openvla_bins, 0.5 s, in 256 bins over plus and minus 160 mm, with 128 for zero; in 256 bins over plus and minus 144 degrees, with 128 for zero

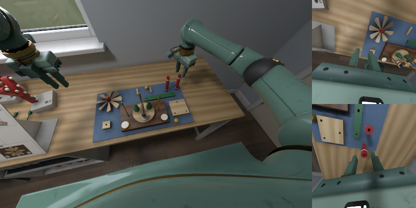R 140 -180 594, 0 52 85, -57 -70 43, 39. L -377 -77 409, 0 52 85, 98 -18 11, 26. Base. Camera 569, 0 -52 -85

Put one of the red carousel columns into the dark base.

127 135 139 128 128 128 98 128 128 128 128 128 128 61 128 128 128
